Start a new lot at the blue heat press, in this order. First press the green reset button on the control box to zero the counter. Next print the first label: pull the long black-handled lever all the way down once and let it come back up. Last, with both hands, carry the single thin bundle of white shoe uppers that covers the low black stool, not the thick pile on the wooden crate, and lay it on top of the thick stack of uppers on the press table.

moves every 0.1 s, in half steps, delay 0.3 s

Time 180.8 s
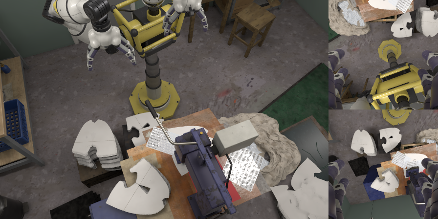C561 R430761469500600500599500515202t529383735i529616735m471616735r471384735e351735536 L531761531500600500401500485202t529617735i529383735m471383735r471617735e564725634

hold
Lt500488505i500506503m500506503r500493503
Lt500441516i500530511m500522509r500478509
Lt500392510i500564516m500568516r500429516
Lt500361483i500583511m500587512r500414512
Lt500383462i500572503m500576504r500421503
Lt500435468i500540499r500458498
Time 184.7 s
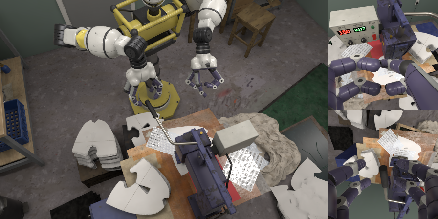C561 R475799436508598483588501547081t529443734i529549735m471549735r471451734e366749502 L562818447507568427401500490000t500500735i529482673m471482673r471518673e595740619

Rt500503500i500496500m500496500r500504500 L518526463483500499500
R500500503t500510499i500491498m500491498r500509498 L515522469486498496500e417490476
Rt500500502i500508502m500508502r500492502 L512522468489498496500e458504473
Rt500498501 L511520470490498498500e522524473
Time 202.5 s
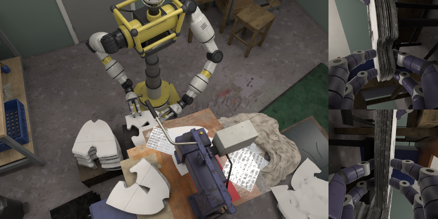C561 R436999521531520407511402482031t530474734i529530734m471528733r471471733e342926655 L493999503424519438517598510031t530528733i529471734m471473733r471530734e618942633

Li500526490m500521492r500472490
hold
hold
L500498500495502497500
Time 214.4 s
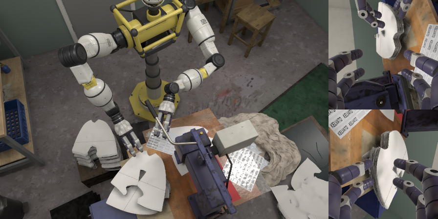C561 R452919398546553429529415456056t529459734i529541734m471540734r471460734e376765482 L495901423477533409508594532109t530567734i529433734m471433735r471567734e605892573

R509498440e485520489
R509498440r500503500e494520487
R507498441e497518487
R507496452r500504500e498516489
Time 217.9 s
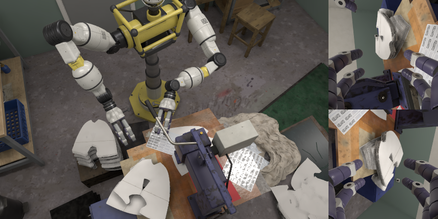C561 R438896410545554429529416454109t529433734i529567734m471567734r471433734e355749508 L496899425477534409508594533109t530567734i529433734m471433735r471568734e607891573

done
